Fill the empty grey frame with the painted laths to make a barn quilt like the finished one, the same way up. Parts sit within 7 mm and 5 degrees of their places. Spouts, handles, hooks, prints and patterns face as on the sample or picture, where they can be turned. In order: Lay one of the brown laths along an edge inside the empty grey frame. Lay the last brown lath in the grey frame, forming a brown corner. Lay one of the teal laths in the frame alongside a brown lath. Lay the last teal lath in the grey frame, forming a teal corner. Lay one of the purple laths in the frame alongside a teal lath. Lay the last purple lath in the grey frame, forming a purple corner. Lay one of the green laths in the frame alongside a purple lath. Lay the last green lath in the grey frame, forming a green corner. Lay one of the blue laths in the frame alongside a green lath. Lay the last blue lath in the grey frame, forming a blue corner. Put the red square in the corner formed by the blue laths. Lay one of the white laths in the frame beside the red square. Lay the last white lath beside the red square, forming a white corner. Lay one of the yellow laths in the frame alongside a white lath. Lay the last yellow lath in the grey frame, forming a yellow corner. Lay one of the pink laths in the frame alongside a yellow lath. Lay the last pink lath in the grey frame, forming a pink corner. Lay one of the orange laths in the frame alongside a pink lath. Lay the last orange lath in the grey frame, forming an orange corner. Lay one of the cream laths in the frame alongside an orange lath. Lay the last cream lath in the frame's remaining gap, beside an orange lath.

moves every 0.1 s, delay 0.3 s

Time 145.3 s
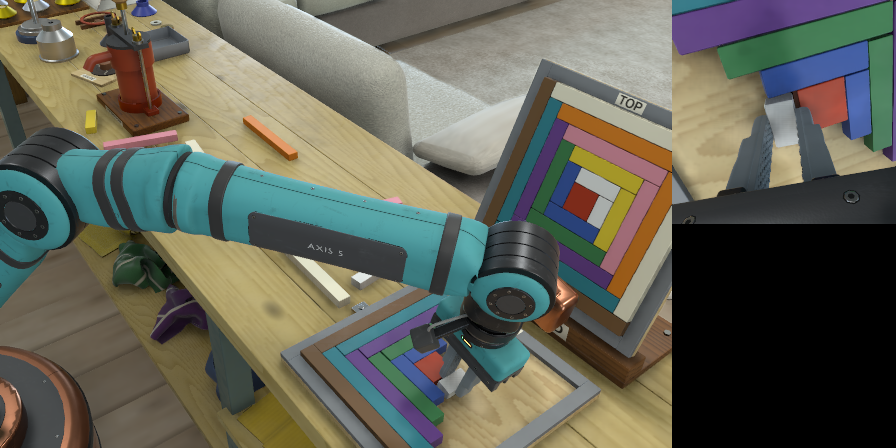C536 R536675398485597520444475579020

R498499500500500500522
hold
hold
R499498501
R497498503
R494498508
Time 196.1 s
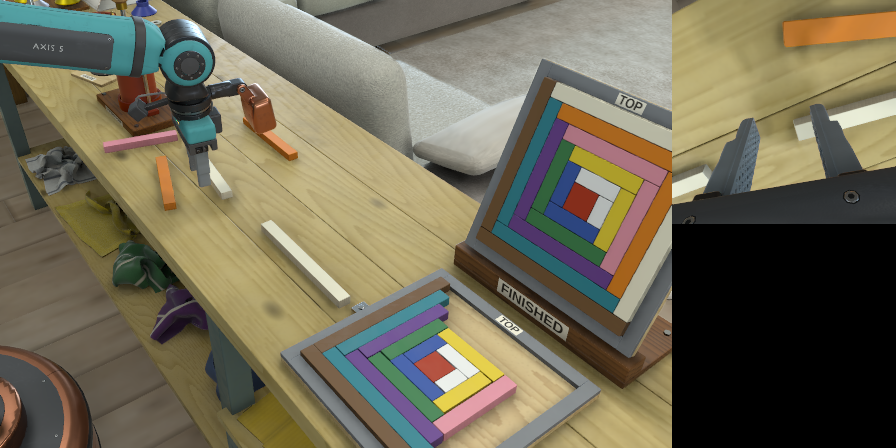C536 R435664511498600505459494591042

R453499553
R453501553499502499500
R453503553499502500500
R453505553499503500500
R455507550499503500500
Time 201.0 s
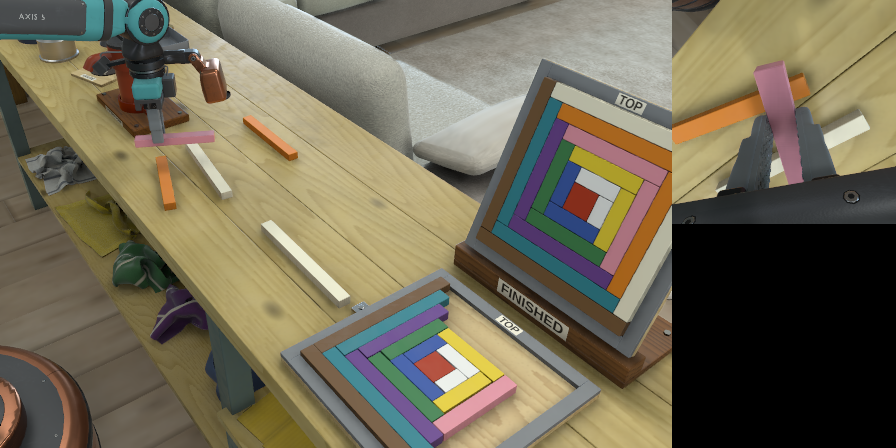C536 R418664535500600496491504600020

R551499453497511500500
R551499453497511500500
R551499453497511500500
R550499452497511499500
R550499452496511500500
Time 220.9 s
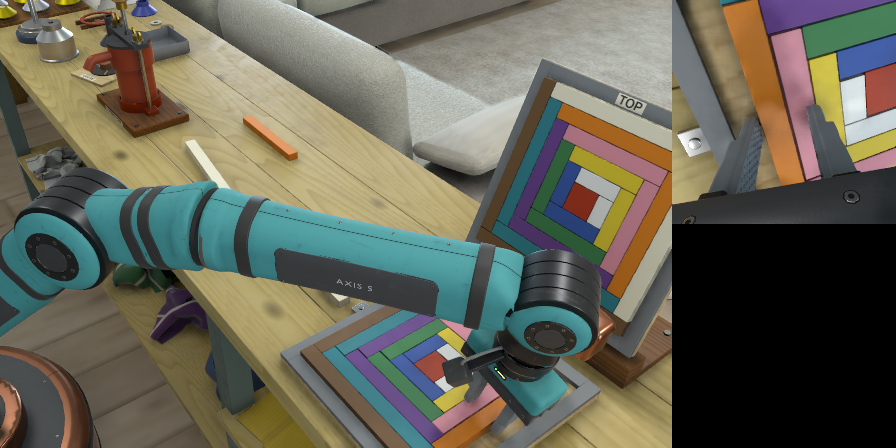C536 R544675387486597520444476579037

R491477517499506499500
R486479531499510499500
R481483542498512499500
R477489553498514499500
R473493559498514499500
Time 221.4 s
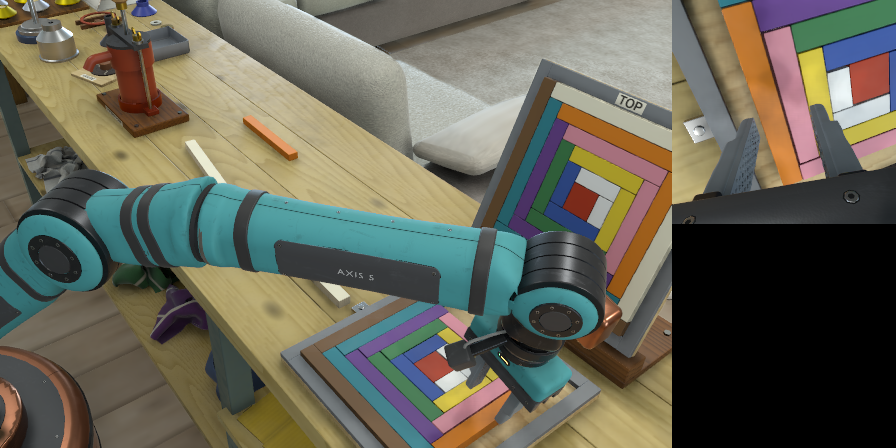C536 R544668389487597520447476581042

R471495562498515498500
R471497562498515498500
R472498563498515499500
R472498562498514499500
R472498563498514499500
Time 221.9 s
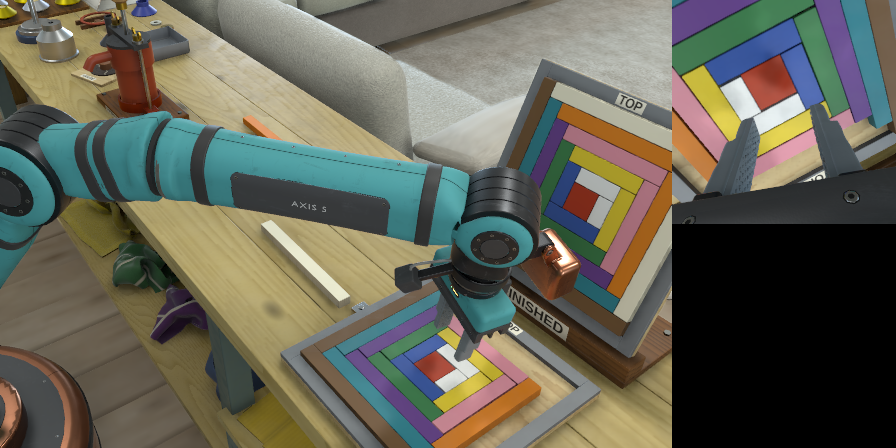C536 R535665410491598519463479591042

R471498563498514499500
R471498563498515499500
R471499562498515500500
R471498562498515500500
R471498562498514500500
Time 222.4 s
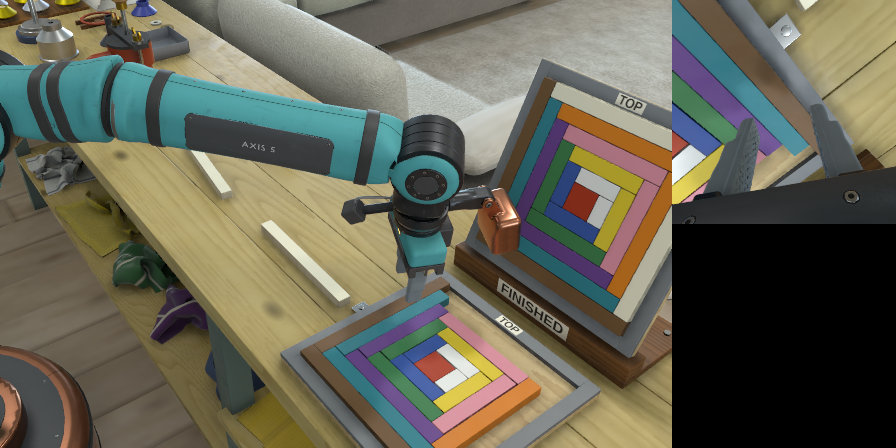C536 R523664437497599517484483597042

R471498563498514500500
R471498563498514500500
R471498563498515500500
R471499562498515500500
R471499562498515500500
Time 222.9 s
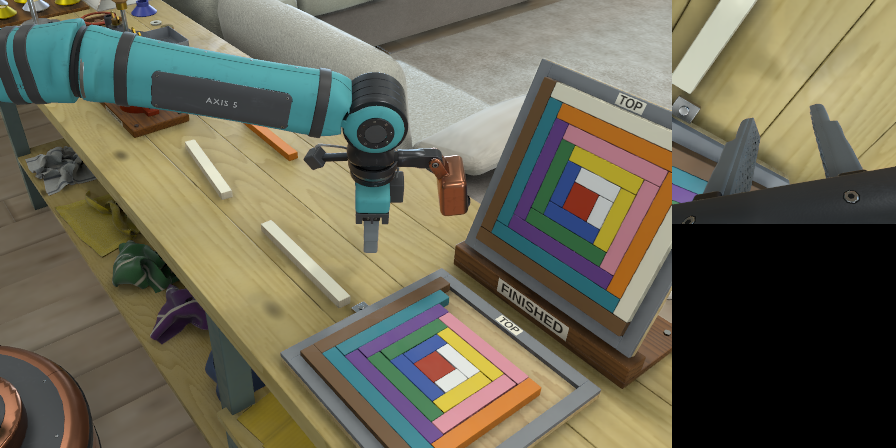C536 R510665464500599514506486599042

R471499562498514500500
R471498563499514501500
R470498563499514501500
R470499562498515501500
R470499562498515501500
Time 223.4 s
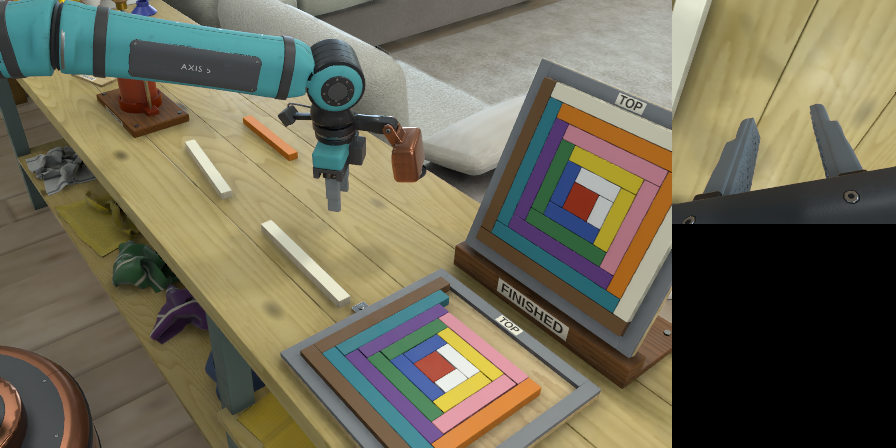C536 R498665491503600509528490596042

R471498562498515501500
R471499562499514501500
R471500562499514501500
R470501563499514501500
R470503563499514502500
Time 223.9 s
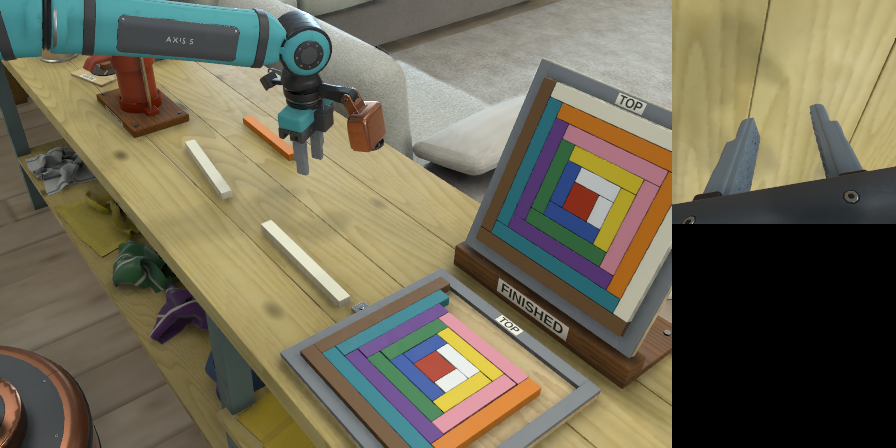C536 R485665521503600505550494586042

R471505562499515502500
R472507558499515502500
R474508554499515502500
R478511546499514502500
R482513537499513502500
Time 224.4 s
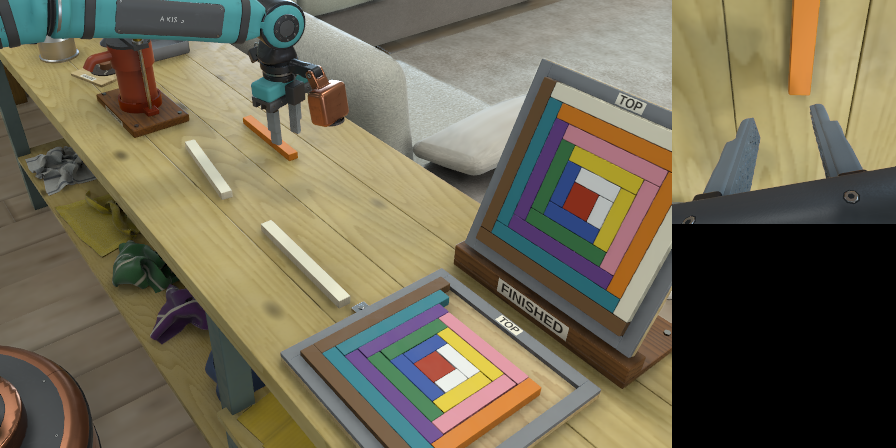C536 R473666546503600503566496575042

R487513524499510501500
R491511515500507501500
R496506506500504501500
hold
hold
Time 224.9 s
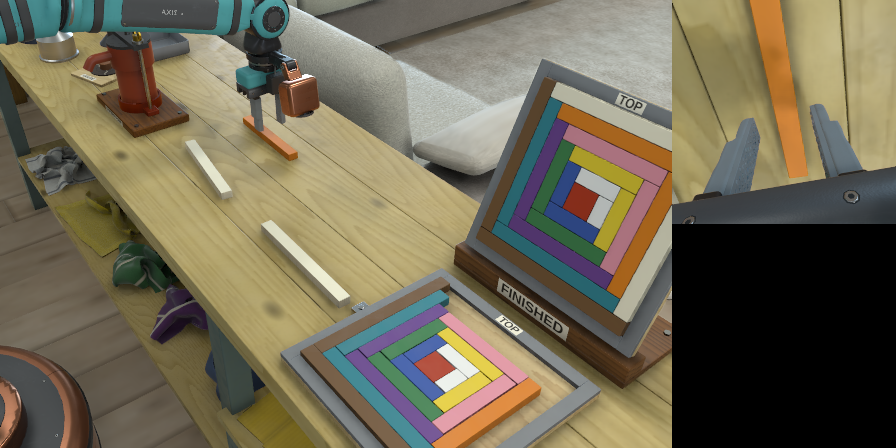C536 R464671565501600500580500560042

R499499499
hold
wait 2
R500498498
hold
R500499498
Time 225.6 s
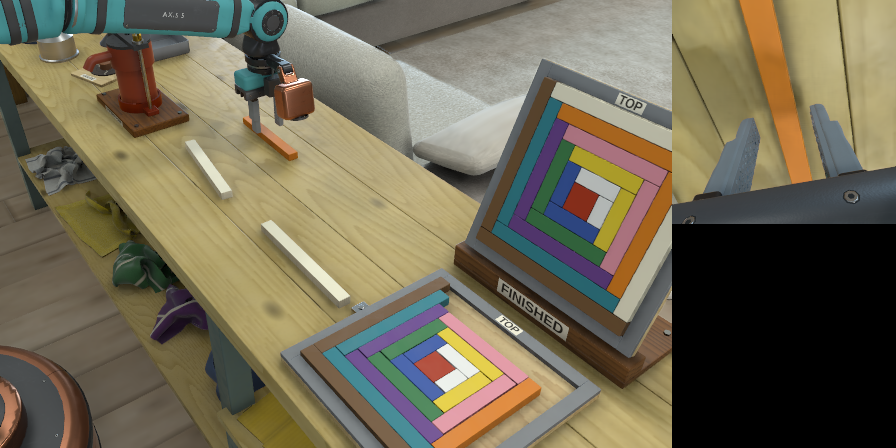C536 R463673567500600500582500557042

hold
R500499499
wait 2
R500505499
R500511500500501500500
R500513500
